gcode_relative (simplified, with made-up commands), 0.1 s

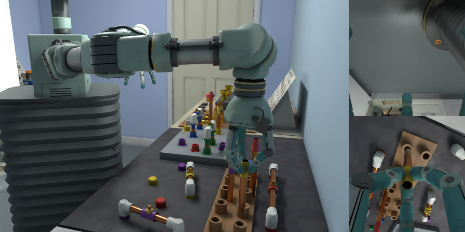R 447 -670 181, 0 1 -100, -77 63 0, 9, tips 0 -12 146, 11 7 145, -12 6 145. L 334 301 217, 0 0 -100, 0 -100 0, 142, tips 0 82 147, 71 -41 147, -71 -41 147. Base. Camera 181 -1216 441, 20 95 -25, 98 -21 0

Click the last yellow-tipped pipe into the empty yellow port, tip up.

T1 G91 G1 X1.6 Y20.9 Z12.2 A-0.2 B0.0 C-1.4 S0.0
